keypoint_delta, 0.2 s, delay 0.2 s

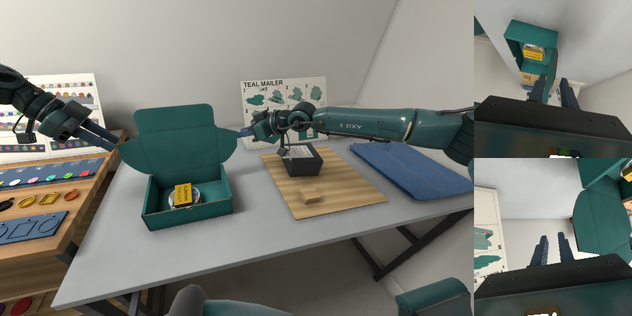R 18 289 520, -71 50 50, -58 0 -82, 20. L -337 251 396, 62 76 17, -26 -1 97, 29. Base. Camera 460, 0 61 79, 100 0 0

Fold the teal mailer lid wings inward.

R489500482502499504497499496 L526533504508500473493499527 B500500500
